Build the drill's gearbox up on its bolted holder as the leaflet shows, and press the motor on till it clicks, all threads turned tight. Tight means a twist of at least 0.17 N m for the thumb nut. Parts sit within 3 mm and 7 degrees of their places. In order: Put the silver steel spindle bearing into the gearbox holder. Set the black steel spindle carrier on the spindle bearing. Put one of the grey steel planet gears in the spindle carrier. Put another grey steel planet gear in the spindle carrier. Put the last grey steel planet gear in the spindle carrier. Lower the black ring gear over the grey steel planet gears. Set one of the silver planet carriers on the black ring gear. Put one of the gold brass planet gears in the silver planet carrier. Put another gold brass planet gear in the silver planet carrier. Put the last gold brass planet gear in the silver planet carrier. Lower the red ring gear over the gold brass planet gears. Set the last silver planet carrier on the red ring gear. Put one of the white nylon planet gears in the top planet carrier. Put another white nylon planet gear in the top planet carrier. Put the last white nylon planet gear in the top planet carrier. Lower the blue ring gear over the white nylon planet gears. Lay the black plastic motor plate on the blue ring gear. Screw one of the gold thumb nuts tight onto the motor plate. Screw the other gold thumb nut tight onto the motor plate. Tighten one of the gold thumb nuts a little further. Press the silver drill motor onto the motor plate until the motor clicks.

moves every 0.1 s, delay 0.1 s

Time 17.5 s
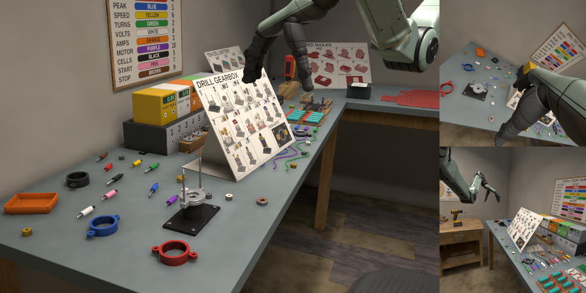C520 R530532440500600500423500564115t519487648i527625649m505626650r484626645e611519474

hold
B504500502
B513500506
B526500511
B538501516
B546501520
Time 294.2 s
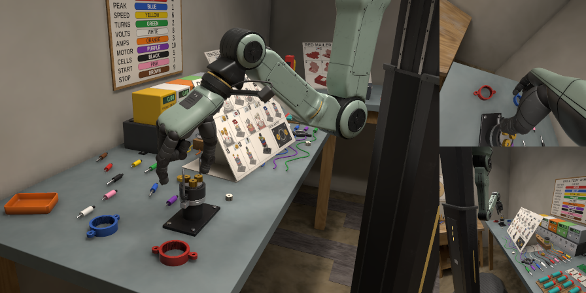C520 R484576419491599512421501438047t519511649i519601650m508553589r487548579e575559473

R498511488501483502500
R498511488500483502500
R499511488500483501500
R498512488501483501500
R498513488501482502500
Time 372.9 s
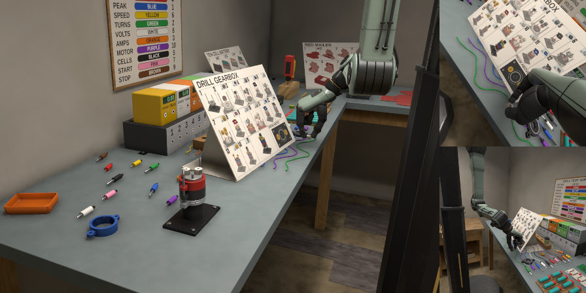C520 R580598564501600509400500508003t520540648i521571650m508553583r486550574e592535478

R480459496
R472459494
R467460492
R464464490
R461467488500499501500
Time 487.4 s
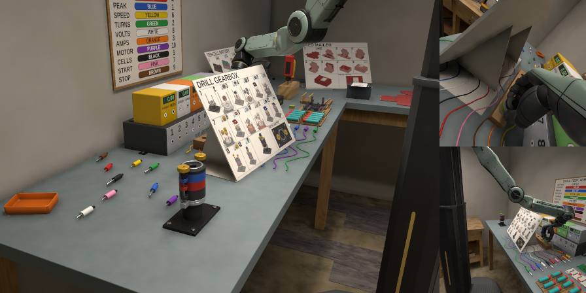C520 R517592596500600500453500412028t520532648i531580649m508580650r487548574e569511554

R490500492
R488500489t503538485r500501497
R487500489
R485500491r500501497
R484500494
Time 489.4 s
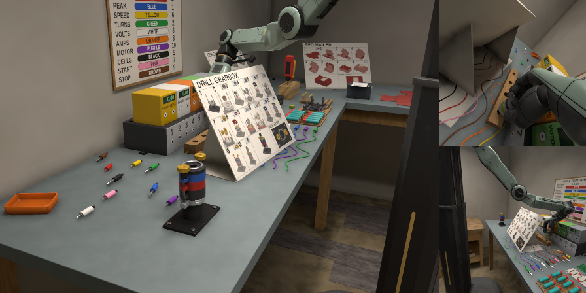C520 R502582591500600500453500412028t520532648i532579649m509580650r487552568e562509553

R491466493500502500500
R485460486499504500500
R478459480499506500500
R474464474500507500500
R470469470500509500500
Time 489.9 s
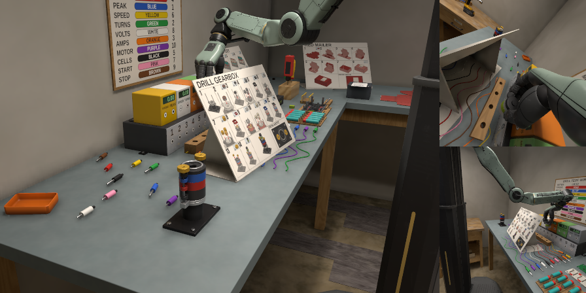C520 R494564584500600501446500416028t520532648i532579649m509580650r487552568e561512548

R468473468499510500500
R468477465499511500500
R469480463499511500500
R470483460500511500500
R471486458500512501500
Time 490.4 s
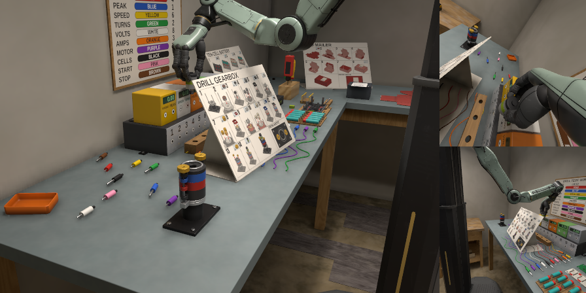C520 R475549562501600501429501430028t520532648i532579649m509580650r487552568e556516535

R473488456499513501500
R475489455499513501500
R478491453500514501500
R481493451500514501500
R484494450500514501500
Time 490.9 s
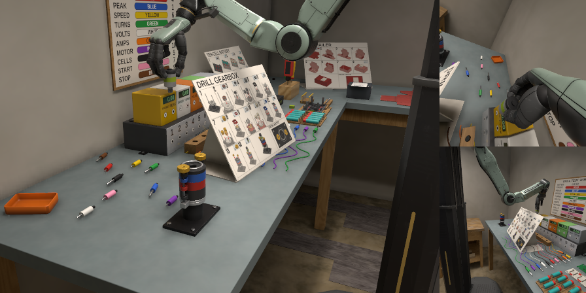C520 R462545539501600500414501449028t520532648i532579649m509580650r487552568e556520524

R487496449500514500500
R491497448500514500500
R495499448500514501500
R499500447500515501500
R503501447499515501500
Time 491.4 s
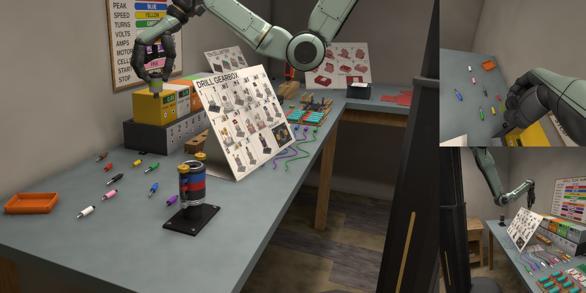C520 R457543507501600501403501478028t520532648i532579649m509580650r487552568e560525505

R506503448499514501500
R509504448500513500500
R513504449500513500500
R516506450500513500500
R518507451500513500500
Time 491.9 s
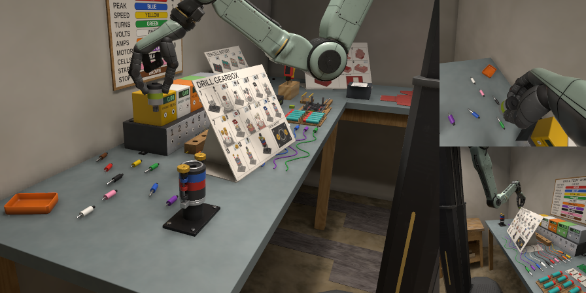C520 R462546481500600500400500502028t520532648i532579649m509580650r487552568e567528495

R521508452499512500500
R523509453499512500500
R525510454500512499500
R526511455500511499500
R527513458500510500500
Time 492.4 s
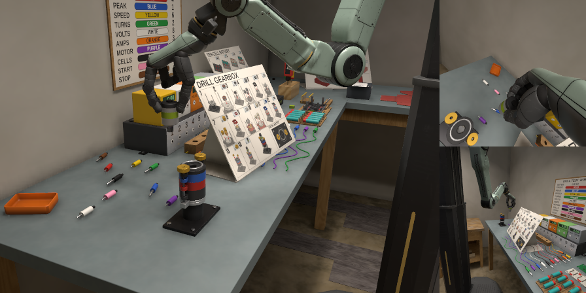C520 R475551455500600500403500526028t520532648i532579649m509580650r487552568e575530486

R526514463499509500500
R523515469499508499500
R516515479500505499500
R509514487500503499500
R504508494
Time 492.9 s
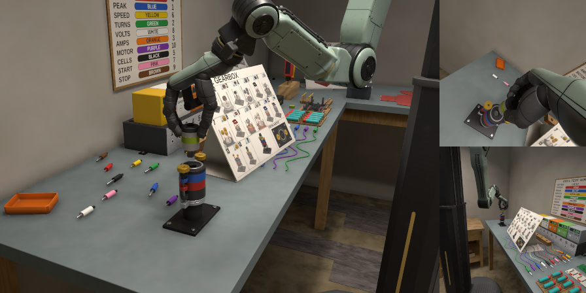C520 R487559438500600501408500540028t520532648i532579649m509580650r487552568e580531480

R501502499
Rt505538485m498480492
hold
hold
hold
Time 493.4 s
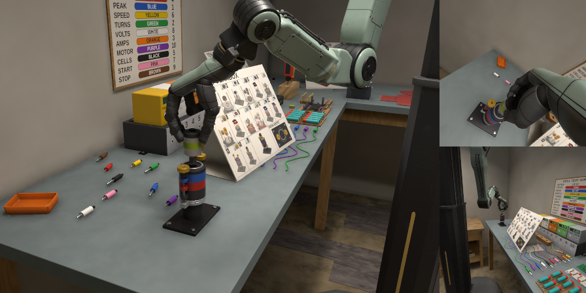C520 R487561437501600500409500541028t521532648i532580649m508580650r487552568e580531480

R500503500500501501500
R499507500
R500507500
R500505501
R500505500
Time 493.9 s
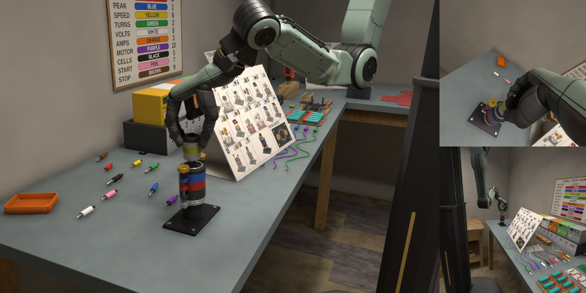C520 R487564437500600500409500541028t521532648i532580649m508579650r487552568e581531480

R500506500
R500506500t503538485i496481494
R500506500
hold
hold
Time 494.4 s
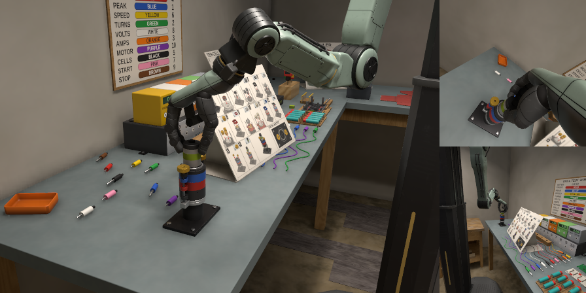C520 R487567437500600500409500541028t521532648i530580649m507580650r487552568e581531481

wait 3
R501499501
Rt502538486
hold
hold
R500502500
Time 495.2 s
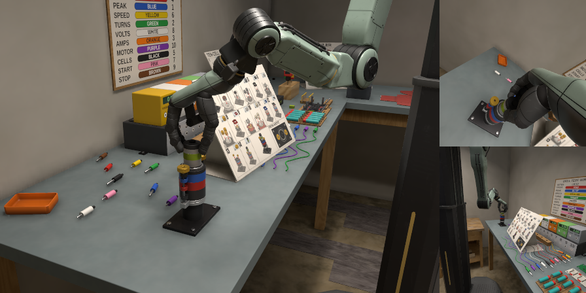C520 R487567437500600500409500541028t520532648i530580649m507580650r487552568e582531481

R500505500
R500506501
R501507501
R501509501
R500511501
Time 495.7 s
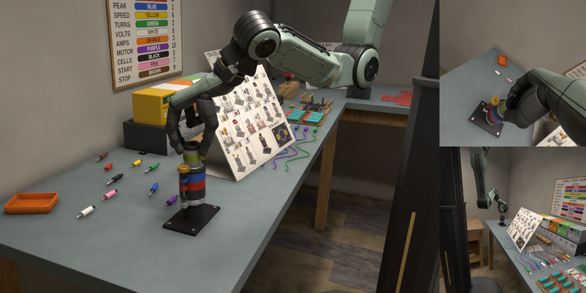C520 R487568437499600500409499541028t520532648i530580649m507580650r487552568e582531481

Rt502538485i498481494
Rt504538485
R500506501
R500502501
R500500501
